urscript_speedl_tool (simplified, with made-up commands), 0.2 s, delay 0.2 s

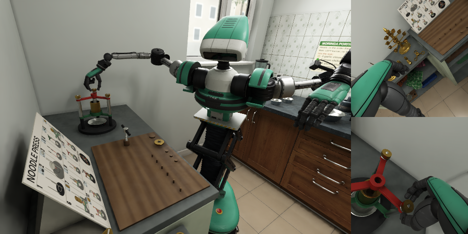R -513 306 1120, 0 100 -1, -85 -1 -52, 31, tips 16 24 124, 24 70 125, 6 70 125, -10 40 66, -22 39 60. L 447 218 519, -1 100 -1, 90 1 43, 96, tips 15 12 123, 21 -106 124, 4 -106 125, -13 -107 122, -28 -104 102. Base. Camera 539, 2 39 92, 100 -5 0

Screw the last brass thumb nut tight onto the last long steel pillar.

right: speedl(in_tool([-0.002, 0.003, 0.001, -0.03, 0.01, -1.22]), a=5)
right: rq_move(192)
right: set_thumb([-0.007, 0.020, 0.000])
right: set_index([0.000, -0.025, 0.000])
right: set_middle([0.000, -0.018, 0.000])
right: set_ring([0.000, 0.000, 0.000])
right: set_little([0.000, 0.000, 0.000])
left: speedl(in_tool([0.000, 0.000, 0.000, 0.00, 0.00, 0.00]), a=5)
left: rq_move(0)
left: set_thumb([0.000, 0.000, 0.000])
left: set_index([0.000, 0.000, 0.000])
left: set_middle([0.000, 0.000, 0.000])
left: set_ring([0.000, 0.000, 0.000])
left: set_little([0.000, 0.000, 0.000])
set_base([0.000, 0.000, 0.00])
